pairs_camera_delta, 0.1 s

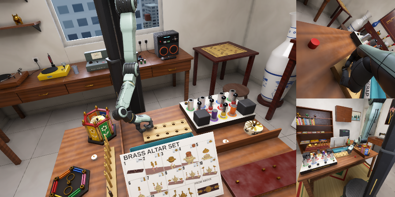R -8 219 1093, 30 84 44, 79 -48 37, 3, tips 22 40 128, 24 73 131, 8 52 90, -13 49 79. Base. Camera 818, -10 -82 -56

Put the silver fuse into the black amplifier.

position x=+1 y=+1 z=+1 rotation rx=+0.1 ry=+0.2 rz=-0.2 grip=-3 thumb thumb_x=+0 thumb_y=+4 thumb_z=+1 index index_x=+0 index_y=-5 index_z=+0 middle middle_x=+0 middle_y=+0 middle_z=+0 ring ring_x=+0 ring_y=+0 ring_z=-1 | base forward=+0 left=+0 turn_left=+0.0
